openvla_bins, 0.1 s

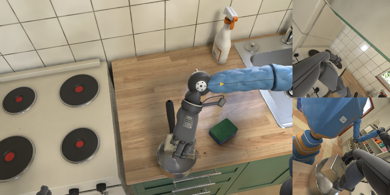R 115 158 823, -18 60 78, -25 73 -63, 56, tips 17 11 124, 27 83 125, 6 84 125, -13 42 57. L -168 227 496, 55 -56 62, 84 35 -42, 96, tips 17 13 122, 29 -106 124, 6 -107 125, -18 -107 121. Camera 894, -6 -58 -81

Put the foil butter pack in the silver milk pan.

126 130 126 128 129 128 109 128 128 128 128 128 128 128 128 128 128 128 128 128 128 128 128 128 128 255 128 128 128 128 128 128 128 128 128 128 128 128
